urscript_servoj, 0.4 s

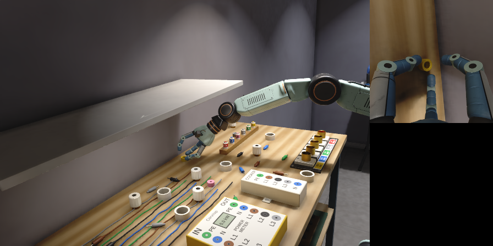R joints -15 53 48 33 24 14, 789 278 36, 64 43 -64, 75 -54 38, 41, tips 0 -29 146, 24 14 146, -25 14 146. Torso joints 164. Base. Camera 114 1143 514, 58 -76 -30, -81 -58 -9
servoj([-0.2579, 0.9284, 0.8329, 0.5841, 0.4191, 0.2478])
rq_move(181)
set_thumb([0.000, -0.029, 0.146])
set_index([0.024, 0.014, 0.146])
set_middle([-0.025, 0.014, 0.146])
set_torso([0.164])
set_base([0.000, 0.000, 0.0000])

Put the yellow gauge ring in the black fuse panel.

servoj([-0.2616, 0.9823, 0.7499, 0.5463, 0.4388, 0.2907])
rq_move(182)
set_index([0.024, 0.013, 0.146])
set_base([0.000, 0.000, 0.0001])
